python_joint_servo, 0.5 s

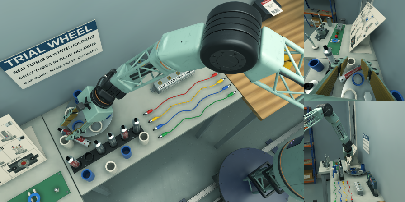R joints -44 61 86 -80 -27 48, 700 849 1032, 10 70 -71, 99 -12 2, 57. Torso joints 333. Base. Camera 263 751 2099, 31 -24 -92, -53 -85 4
arm.servo_j([-0.765, 1.059, 1.502, -1.399, -0.463, 0.842])
arm.gripper.move(0.057)
torso.move(0.333)
base.move(0.000, 0.000, 0.000)

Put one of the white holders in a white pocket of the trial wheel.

arm.servo_j([-0.757, 1.082, 1.525, -1.238, -0.569, 0.668])
